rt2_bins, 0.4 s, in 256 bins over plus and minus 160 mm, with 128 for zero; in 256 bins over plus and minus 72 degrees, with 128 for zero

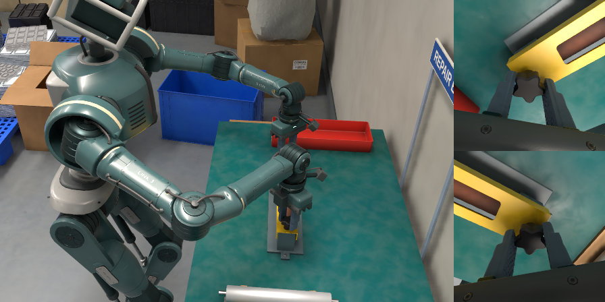R 535 -160 905, 0 0 -100, 66 -76 0, 33. L 534 158 904, -1 0 -100, -73 -69 0, 34. Base. Camera 450 -1125 1827, -7 81 -59, 100 8 0

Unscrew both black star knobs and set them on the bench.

0 127 127 128 129 128 210 255 129 127 128 128 128 210 255 128 128 128
